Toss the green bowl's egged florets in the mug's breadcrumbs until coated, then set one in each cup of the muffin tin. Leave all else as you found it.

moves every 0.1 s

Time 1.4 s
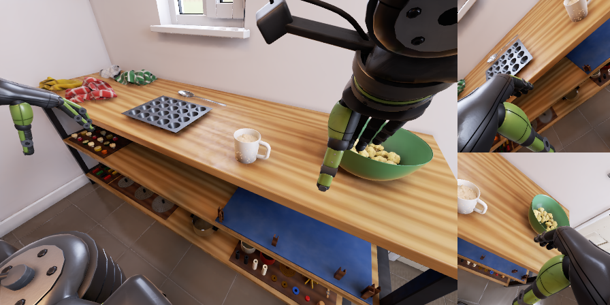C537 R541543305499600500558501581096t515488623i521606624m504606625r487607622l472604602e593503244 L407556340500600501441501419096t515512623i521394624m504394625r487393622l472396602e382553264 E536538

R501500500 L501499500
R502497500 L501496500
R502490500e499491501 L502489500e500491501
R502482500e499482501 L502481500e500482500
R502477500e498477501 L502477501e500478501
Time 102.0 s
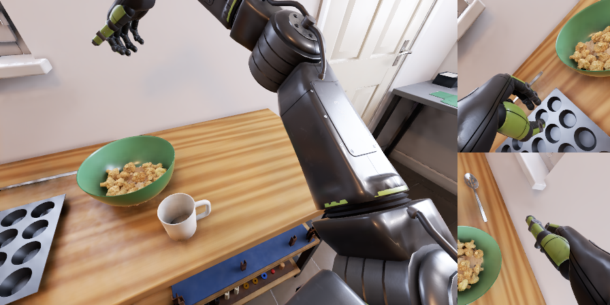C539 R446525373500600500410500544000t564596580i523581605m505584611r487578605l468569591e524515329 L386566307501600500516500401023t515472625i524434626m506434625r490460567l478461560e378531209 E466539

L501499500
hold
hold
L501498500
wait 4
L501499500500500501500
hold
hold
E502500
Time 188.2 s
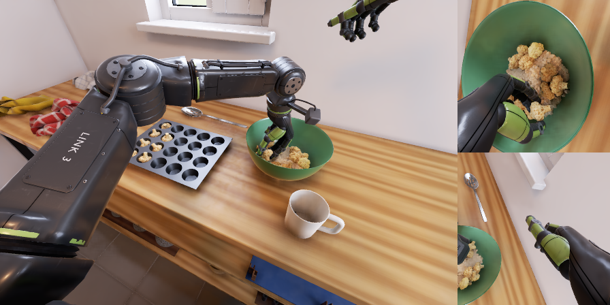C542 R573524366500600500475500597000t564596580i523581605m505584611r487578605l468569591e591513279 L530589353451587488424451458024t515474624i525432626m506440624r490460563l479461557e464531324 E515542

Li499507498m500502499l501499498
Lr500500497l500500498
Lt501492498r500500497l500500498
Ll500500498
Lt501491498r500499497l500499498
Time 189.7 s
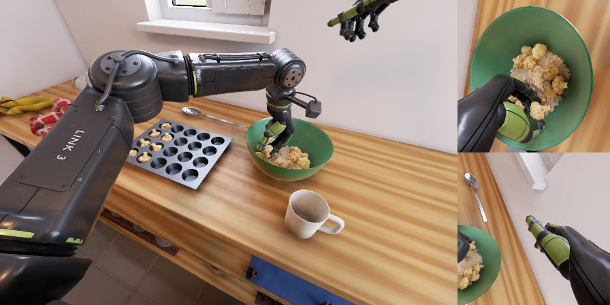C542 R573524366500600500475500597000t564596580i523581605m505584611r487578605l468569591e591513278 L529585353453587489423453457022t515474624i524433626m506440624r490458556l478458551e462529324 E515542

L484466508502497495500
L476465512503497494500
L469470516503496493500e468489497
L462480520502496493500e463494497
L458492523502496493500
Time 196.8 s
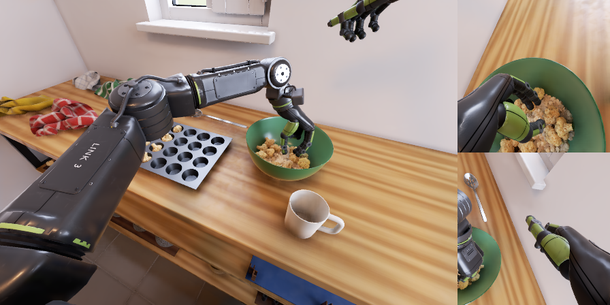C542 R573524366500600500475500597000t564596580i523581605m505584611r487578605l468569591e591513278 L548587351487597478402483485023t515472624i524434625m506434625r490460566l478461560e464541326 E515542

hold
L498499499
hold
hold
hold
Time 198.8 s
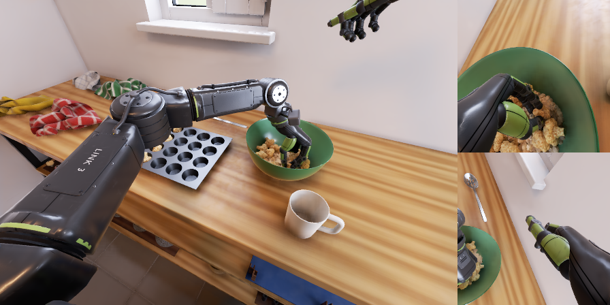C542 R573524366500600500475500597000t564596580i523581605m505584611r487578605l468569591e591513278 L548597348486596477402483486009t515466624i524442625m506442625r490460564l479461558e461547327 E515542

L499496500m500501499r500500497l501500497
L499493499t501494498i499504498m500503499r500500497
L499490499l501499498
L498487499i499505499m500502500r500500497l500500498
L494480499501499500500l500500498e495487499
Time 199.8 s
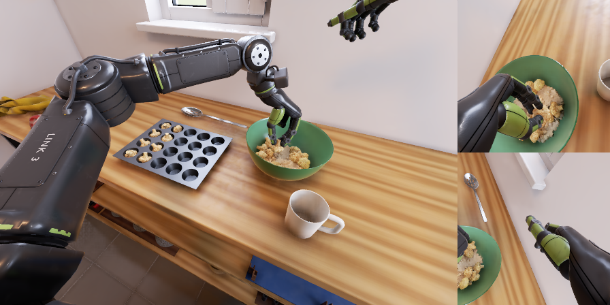C542 R573524366500600500475500597000t564596580i523581605m505584611r487578605l468569591e591513278 L536575349490598481404486476007t515465623i524443626m506444624r490459557l479460552e447534326 E515542

L460473501503492500500t501493498i499506498m500503499
L457481501503492499500t501492498i498506498l500499499e459489490
L454489501503492499500t501491498r499499499
L451496501503492500500i498506498m500504499
L450502501502492500500r499499499l500499500
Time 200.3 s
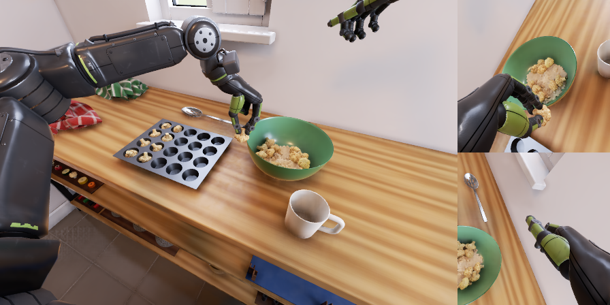C542 R573524366500600500475500597000t564596580i523581605m505584611r487578605l468569591e592513279 L512567350494599486409489461006t515464624i524443626m506444625r490458556l478459551e423529320 E515542

L450506501503492499500e456507481
L451510500503492499500
L451513500503492500500
L451515500503492500500
L452515500503492500500
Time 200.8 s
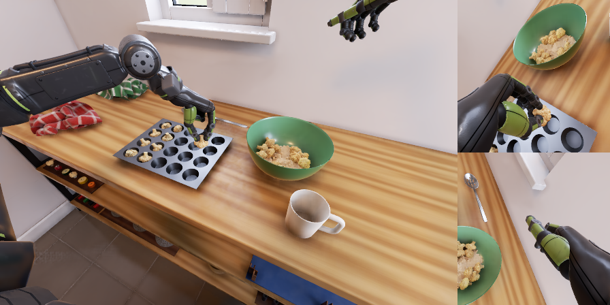C542 R573524366500600500475500597000t564596580i523581605m505584611r487578605l468569591e592513279 L481574351498600492417494444006t514465624i524443626m506444625r489457556l478458551e399536307 E515542

L452515500503492500500
L453516501503492500500e469516469
L452516501503492500500e472514467
L454516500504492500500
L462517500503493499500
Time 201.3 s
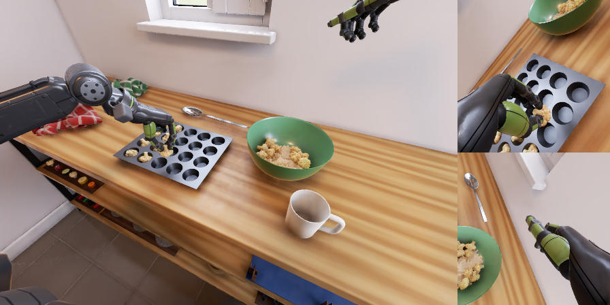C542 R573524366500600500475500597000t564596580i523581605m505584611r487578605l468569591e592513279 L455584353500600498427499432006t514465624i524443626m506444625r489457556l478458551e383546289 E515542

L472516500502495500500
L482513500
L492509499
L498504499500499500500
hold
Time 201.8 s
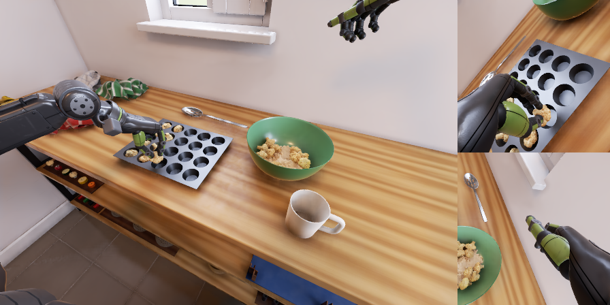C542 R573524366500600500475500597000t564596580i523581605m505584611r487578605l468569591e592513279 L448590353500600499429499429006t514465624i524443626m506444625r489457556l478458551e379550283 E515542

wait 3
L502498499
hold
L502498499
hold
hold
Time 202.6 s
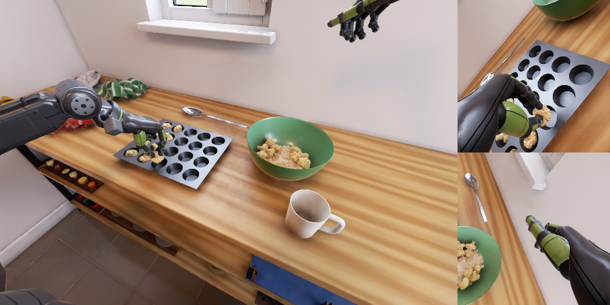C542 R573524366500600500475500597000t564596580i523581605m505584611r487578605l468569591e592513279 L449589353500600499430500429006t514465624i524443626m506444625r489457556l478458551e379549283 E515542

hold
L500507499501500500500
L499515499
L499516498
L500512499t501493498i499504499
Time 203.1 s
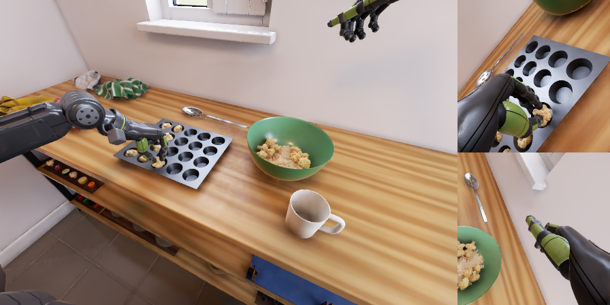C542 R573524366500600500475500597000t564596580i523581605m505584611r487578605l468569591e592513279 L449596353500600500430500429006t514465624i524443626m506444625r489457556l478458551e379551282 E515542

L500507499t500498499i500502499m500501499
L500503499t500501500i500499500m500499500
Lt500503500i500497500m500497500
L501497499t500505500i500495500m500494500
L501495499t500508500i500491499m500490500r500500503l501502503
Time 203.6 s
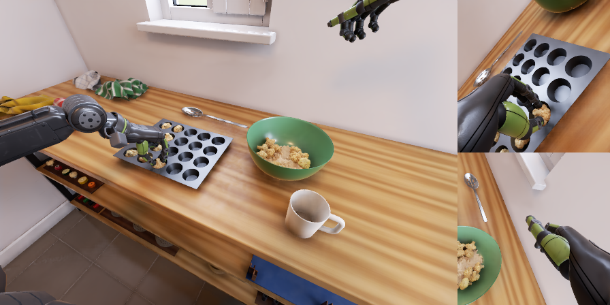C542 R573524366500600500475500597000t564596580i523581605m505584611r487578605l468569591e592513279 L449597353500600500430500429014t514469624i524439626m506440625r489457556l478458551e379551282 E515542

L501493499t501505500r500501504l500501503
L502491499500501500500i500496500m500496500r501502507l500501504
L506488499500502500500t501505500i500495500m500494500r500501504l500501502
L516483499499504500500t500511500i500490500m500489500r500500504l501502504
L527479498498507500500i500490500r500500502
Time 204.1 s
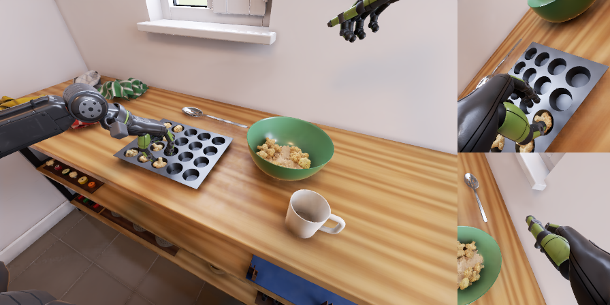C542 R573524366500600500475500597000t564596580i523581605m505584611r487578605l468569591e592513279 L452592353500600499427500431032t515476624i524430625m506430625r490459562l478460556e380549285 E515542

L540479497497510501500r500500502l501501504e518484529
L548481497496512501500r500500502l501500502
L551482498496513501500r500500502
L552483497496514500500
L552482497496514500500r500501501e536483533
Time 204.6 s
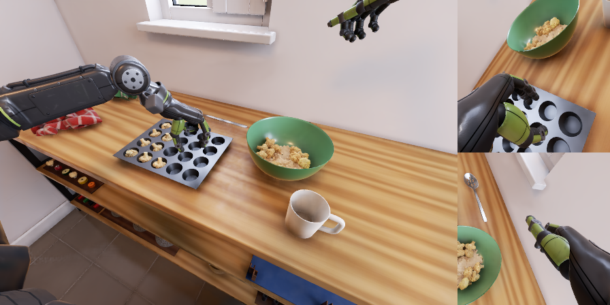C542 R573524366500600500475500597000t564596580i523581605m505584611r487578605l468569591e592513279 L480581352498600491412494453045t515483624i524423625m506423625r490459566l479461559e394541303 E515542

L553482497496514500500
L553482497497513500500
L552484497496513500500
L552487497496513500500e549491524
L552491497496513500500e550493520
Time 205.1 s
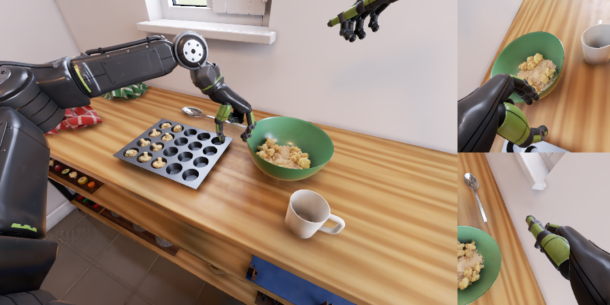C542 R573524366500600500475500597000t564596580i523581605m505584611r487578605l468569591e592513279 L509573350494599484403490478046t515484624i524423625m506423625r490460566l479461559e419534319 E515542

L550499497497513500500
L548508497497513500500
L545518497497513500500
L541526497496513500500
L534530497497511500500e542517505
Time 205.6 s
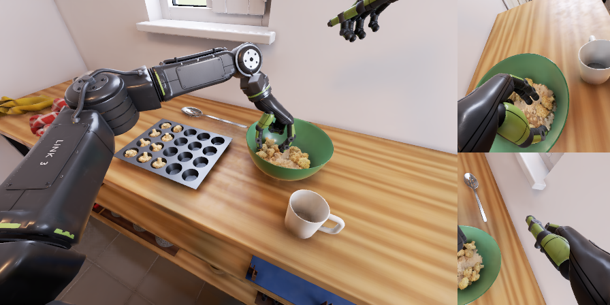C542 R573524366500600500475500597000t564596580i523581605m505584611r487578605l468569591e591513278 L534582348488597479401489504046t515483624i524423625m506423625r490460566l479461559e447539327 E515542

L526529496498509500500
L514521496499505500500
L506514497500502500500
hold
L499501499
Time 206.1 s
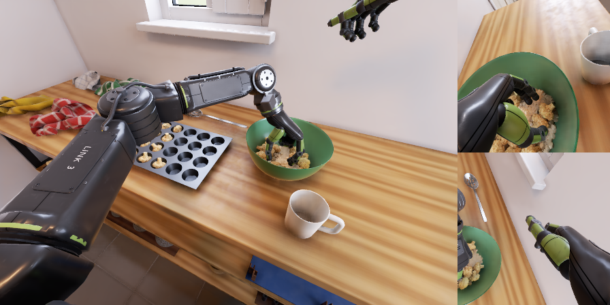C542 R573524366500600500475500597000t564596580i523581605m505584611r487578605l468569591e591513278 L540591347486597478401488511046t515483624i524423625m506423625r490460566l479461559e457545327 E515542

hold
hold
hold
hold
hold
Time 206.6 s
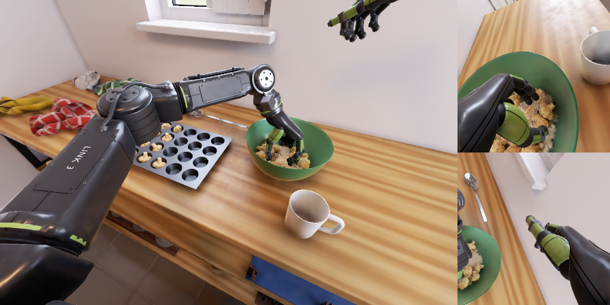C542 R573524366500600500475500597000t564596580i523581605m505584611r487578605l468569591e591513278 L539591347486597478401489511046t515483624i524423625m506423625r490460566l479461559e456545327 E515542

L498499499
hold
hold
hold
hold
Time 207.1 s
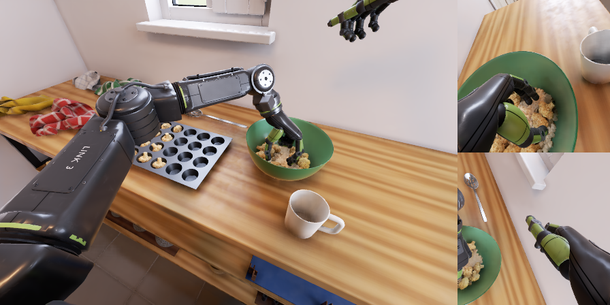C542 R573524366500600500475500597000t564596580i523581605m505584611r487578605l468569591e591513278 L539591347487597478401489511046t515483624i524423625m506423625r490460566l479461559e456545327 E515542

hold
L502508496499501500500
L504517494
L502519494
L498517495t500495500i500505500m500504500
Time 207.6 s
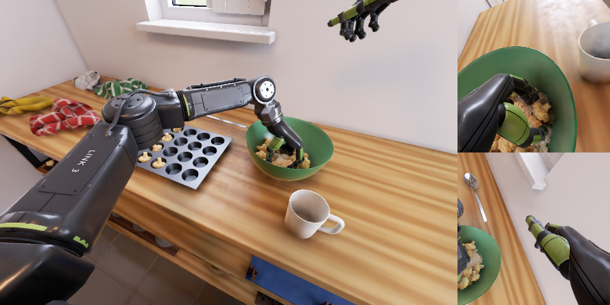C542 R573524366500600500475500597000t564596580i523581605m505584611r487578605l468569591e591513278 L540598345486596478401489512045t515483624i524423625m506423625r490460566l479461559e457548328 E515542

L497512496
L497507497m500504500
Lt500496500i500504500m500504500
L499501499i500504500m500504500
Lt500497500i500504500m500504500
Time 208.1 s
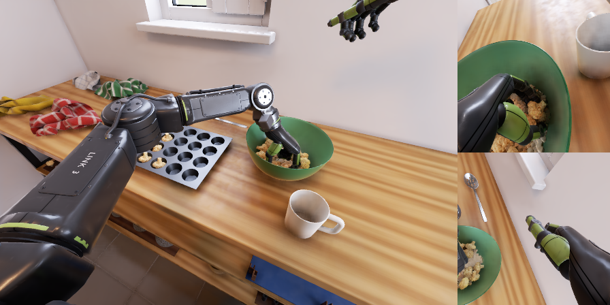C542 R573524366500600500475500597000t564596580i523581605m505584611r487578605l468569591e591513279 L540601345486597478401489512032t515478624i524431625m506430625r490460566l479461559e455550328 E515542

Lt500497500i500504500m500504500
Lt500496500i500504500m500504500
Li500504500m500504500
Lt501496500i500504500m500504500
L500499499t501496500i500504500m500504500
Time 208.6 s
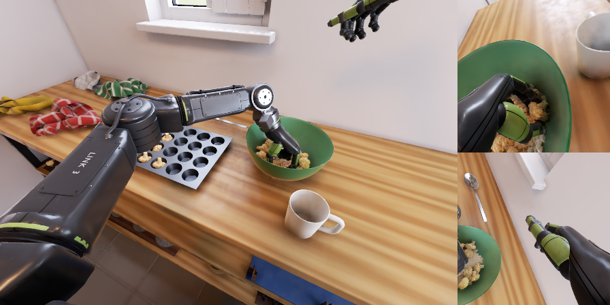C542 R573524366500600500475500597000t564596580i523581605m505584611r487578605l468569591e591513278 L540601345486596478401489512023t514474624i524436625m506435625r490460566l479461559e455550328 E515542

L500497499t501496500i500504500m500504500
L499493499t501496500i500504500m500504500
L499486499t500496500i500505500m500504500e499491499
L499480499t500496500i500505500m500505500e501487499
L500477500t500496500i500505500m500505500
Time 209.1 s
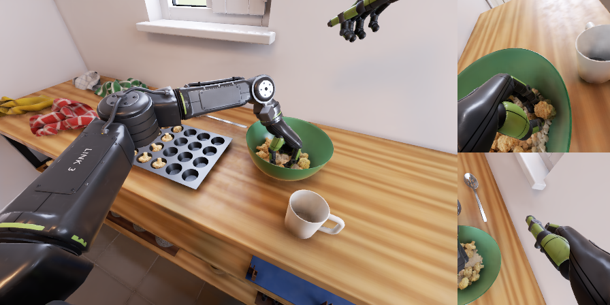C542 R573524366500600500475500597000t564596580i523581605m505584611r487578605l468569591e592513278 L540594345486597478401489512011t515468624i524443626m506442625r490460566l479461559e455547328 E515542

L500478500t500496500i500506500m500505500
L500485499t500496500i500506500m500505500
L499494498t500496500i500506500m500505500
Lt500496500i499503499m500504500
Lt500496500
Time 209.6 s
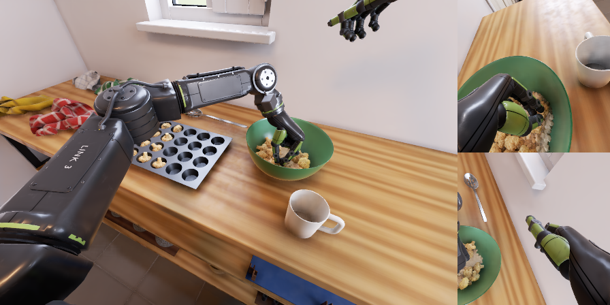C542 R573524366500600500475500597000t564596580i523581605m505584611r487578605l468569591e591513278 L540590345486596478401489512000t515462624i524450625m506449625r490460566l479461559e456544327 E515542

Lt500496500
Lt500495500
Lt500498499m500501499
Lt500494498i499503500m500504499r500500498l500500499
Lt501493497i499505499m499504498r500500497l500500497
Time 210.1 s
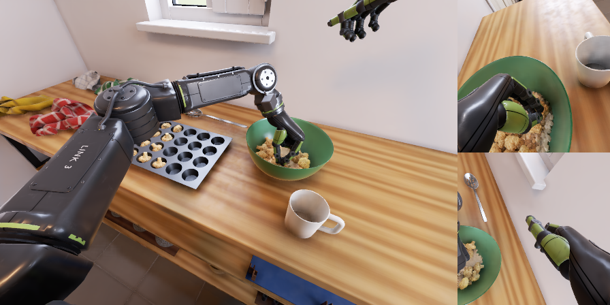C542 R573524366500600500475500597000t564596580i523581605m505584611r487578605l468569591e591513279 L540590345486596478401489512000t515459624i523449625m507450625r490460566l479461559e456544327 E515542

Lt500496499i500503499m500502499r500500497
Lr500500497
Lr500499497l500499498
hold
hold
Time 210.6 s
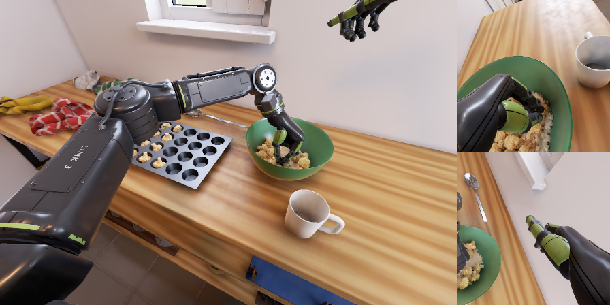C542 R573524366500600500475500597000t564596580i523581605m505584611r487578605l468569591e591513278 L540590345486596478401489512000t515459624i524450625m507450625r490459561l479460555e456544327 E515542

hold
hold
hold
hold
hold
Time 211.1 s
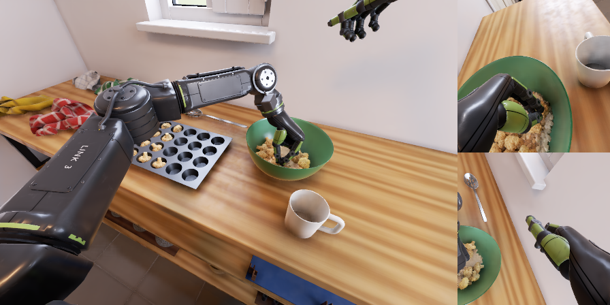C542 R573524366500600500475500597000t564596580i523581605m505584611r487578605l468569591e591513278 L540590345486596478401489512000t515459624i524450625m507450625r490459561l478460555e456544327 E515542

hold
hold
hold
L499499500501497500500
L499499500503494500500t500501499i500498500m500498500l500500501
